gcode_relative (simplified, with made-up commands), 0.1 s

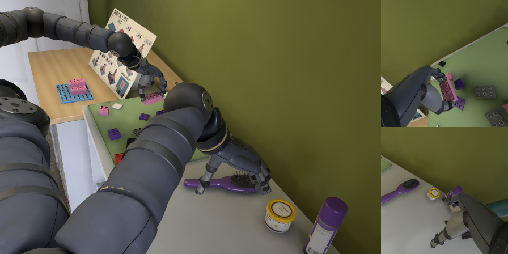R 370 -449 1050, 0 0 -100, 88 -48 0, 96, tips 15 -12 123, 21 106 124, 4 106 125, -13 107 122, -28 104 102. L 601 73 940, 1 0 -100, -100 9 -1, 57, tips 15 -12 125, 24 -84 125, 6 -84 125, -10 -42 56, -22 -42 51. Base. Camera -37 -701 1492, 62 56 -56, 71 -70 9

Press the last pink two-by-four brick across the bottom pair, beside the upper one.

T2 G91 G1 X-4.6 Y23.6 Z0.6 A0.3 B0.0 C-0.8 S42.3
